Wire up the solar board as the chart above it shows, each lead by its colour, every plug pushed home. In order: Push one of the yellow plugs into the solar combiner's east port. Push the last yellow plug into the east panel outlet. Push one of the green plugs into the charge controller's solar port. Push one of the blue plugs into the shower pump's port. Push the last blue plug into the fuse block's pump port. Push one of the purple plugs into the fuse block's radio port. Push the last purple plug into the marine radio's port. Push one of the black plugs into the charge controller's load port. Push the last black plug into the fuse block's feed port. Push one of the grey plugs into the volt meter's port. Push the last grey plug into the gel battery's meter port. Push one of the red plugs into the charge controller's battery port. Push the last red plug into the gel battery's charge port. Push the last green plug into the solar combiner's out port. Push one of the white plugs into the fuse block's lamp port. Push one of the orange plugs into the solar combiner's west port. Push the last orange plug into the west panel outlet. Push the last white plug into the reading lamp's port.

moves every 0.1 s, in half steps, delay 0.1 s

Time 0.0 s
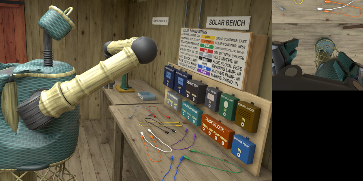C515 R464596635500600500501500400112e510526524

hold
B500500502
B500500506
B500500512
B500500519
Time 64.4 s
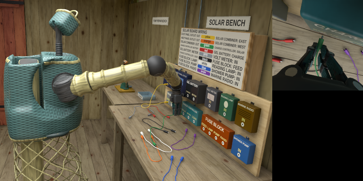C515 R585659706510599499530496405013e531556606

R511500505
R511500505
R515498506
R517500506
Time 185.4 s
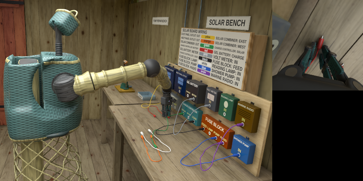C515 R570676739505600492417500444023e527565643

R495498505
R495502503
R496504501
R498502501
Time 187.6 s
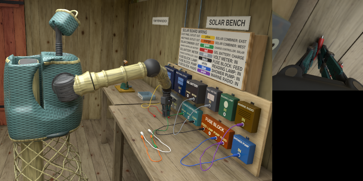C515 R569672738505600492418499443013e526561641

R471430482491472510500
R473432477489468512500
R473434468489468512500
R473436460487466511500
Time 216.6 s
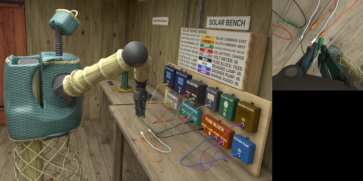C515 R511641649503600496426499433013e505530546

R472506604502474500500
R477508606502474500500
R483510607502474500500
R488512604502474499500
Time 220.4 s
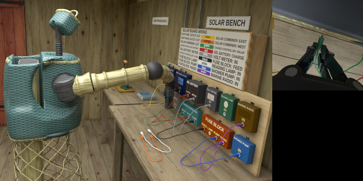C515 R574659742506600501530500405013e530567632

R511500505
R513500505
R517500506
R517500506
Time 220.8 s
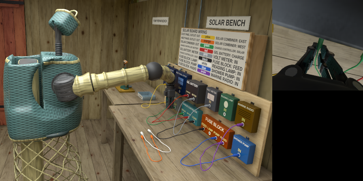C515 R576659742505600501529500404013e530569634

R511500505
hold
hold
R512500503
R514500503
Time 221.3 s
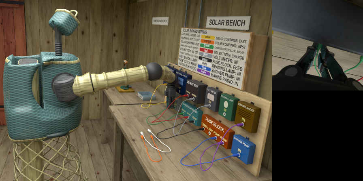C515 R577658743505600501529499404013e530569635

R516500504
hold
R510500502
R504498501
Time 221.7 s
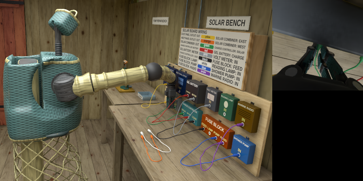C515 R577658743504600501530499405013e530569635

R500500500
R498498500
R498498500
hold
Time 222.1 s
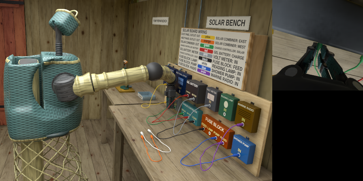C515 R577659743506600501530500405013e530569634

hold
R498498500500500500540
hold
hold
hold
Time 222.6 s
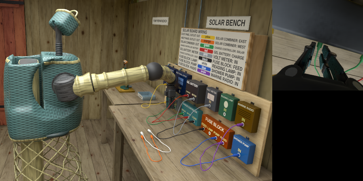C515 R577658742505600502530500405034e530569634

hold
hold
R483492494e498480493
R457478483e499464473
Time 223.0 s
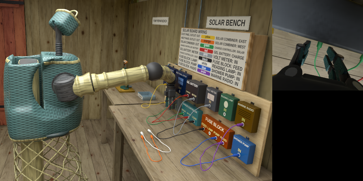C515 R576658742506600501530500405054e530567633

R440470475500508500500e498456460
R441474471500522500500
R448478470500542500500
R450482469500562500500
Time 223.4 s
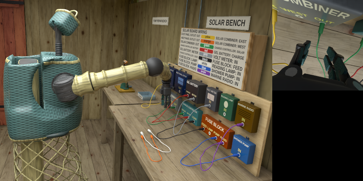C515 R564653737507600501518500402053e529557625

R447482464500574502500
R442482459500582502500
R444484453500586500500
R446486451500588500500e479442476
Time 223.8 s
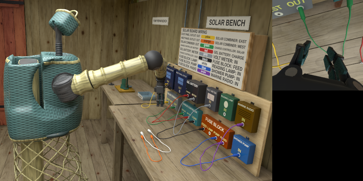C515 R552649728507600498461500408054e526545619

R447486449500590502500e476442480
R447488447498590501500
R450490446498588501500
R452492445500588502500
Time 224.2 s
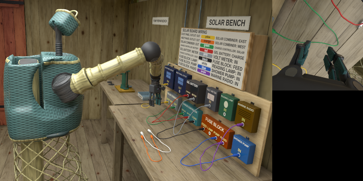C515 R542647718505600494416501446054e522535615

R453494441500588502500
R456494439498588501500e470446472
R469496453498568501500e474456481
R486498480500532500500
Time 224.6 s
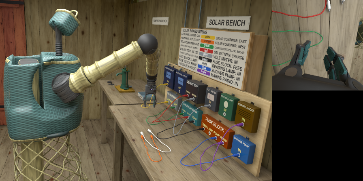C515 R531645704499600492401500516054e514522607

hold
R502500500
hold
R492500483500520502500
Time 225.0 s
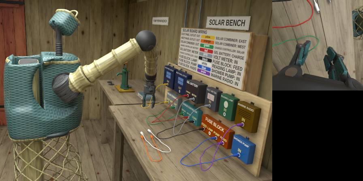C515 R530645702498600493403500524054e514521607

R480502456500556502500
R477502436500580500500
R481504429498586500500
R487508429498586501500e466458471
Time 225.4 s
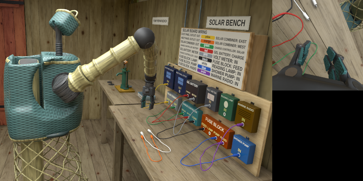C515 R527646694495600494418500557054e511516602

R497512431500586502500
R507516432500588500500
R515518432500588500500
R521522433500588502500e476476488
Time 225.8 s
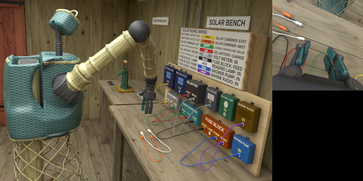C515 R526648678492600498472500596054e504508595

R522524436498586501500
R523528440498586500500
R523532442500586500500
R521538448500582500500e500500498
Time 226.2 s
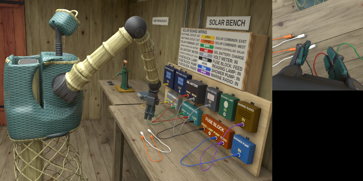C515 R531654664492600503539500592054e499504594

R517542457500578500500e511510497
R512544470500564500500e515514506
R506540483498548500500e513512522
R502528492498530500500e507506529
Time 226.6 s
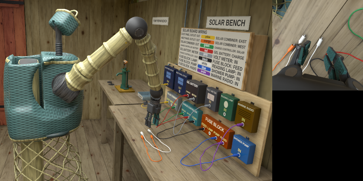C515 R535664653495600508586500552054e502506594

R500512500e502500517
R500500500500502500500e499500506
Re498500501
hold
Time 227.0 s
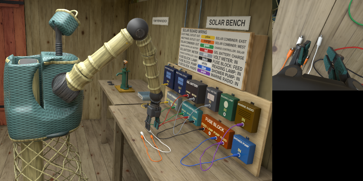C515 R536667652496600508590500543054e502506596

R500500502
hold
hold
hold
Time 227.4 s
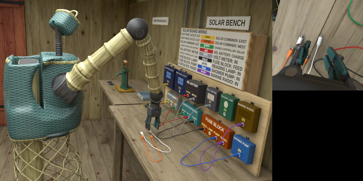C515 R536667653496600508590500544054e502506597

hold
R498516501500500500469
R497534503
R499538504
R500532502
